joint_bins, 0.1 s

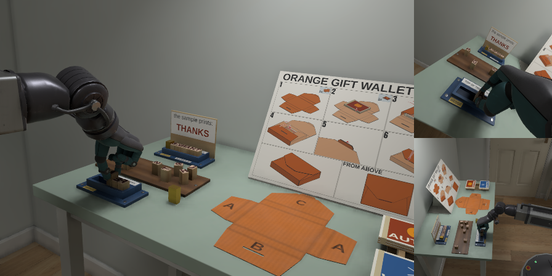R joints 24 91 47 19 -57 -11, 651 -188 52, 5 21 -98, 97 -25 0, 0, tips 15 35 122, 15 64 122, 7 33 70, -8 29 64, -17 31 57. Torso joints 582. Base. Camera 82 -575 343, 91 29 -29, 31 -95 6

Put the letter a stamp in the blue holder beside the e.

128 127 128 128 129 128 0 128 128 128 128 128 128 128 128 128 128 128 128 128 128 128 128 128 128 128
